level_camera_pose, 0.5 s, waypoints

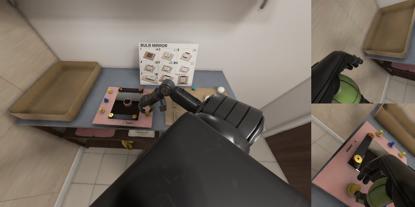R -53 555 330, -1 100 0, -100 -1 1, 21, tips 15 29 124, 23 65 125, 6 65 125, -10 41 65, -22 39 57. L -488 169 41, 0 100 0, 70 0 -72, 96, tips 15 12 123, 21 -106 124, 4 -106 125, -13 -107 122, -28 -104 102. Base. Head -44 55. Camera 619, 0 82 57, 100 0 0
R487639333499600500400499501021t500500500i500500500m500500500r500500500l500500500 L378542260500600500570500428096t500500500i500500500m500500500r500500500l500500500 B500500500 E500500

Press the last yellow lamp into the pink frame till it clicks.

R482640333499600500400499501022l501500502 L378542260500600500569500428096 E501500
